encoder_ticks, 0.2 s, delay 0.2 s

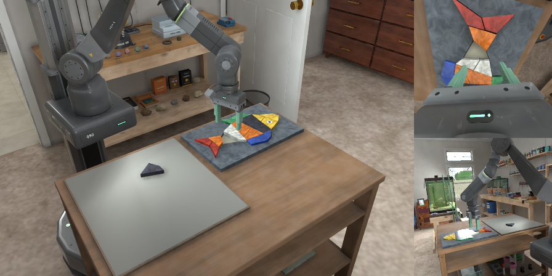R joints -39 48 80 0 52 -64, 522 290 63, 0 0 -100, -98 -21 0, 75. Torso joints 483. Base. Camera 1300 -426 719, -65 52 -56, 64 77 -3
1606,2595,2956,2051,2639,1324,75,483,0,0,2048

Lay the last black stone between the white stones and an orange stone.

1698,2535,3048,2052,2607,1577,75,483,0,0,2048
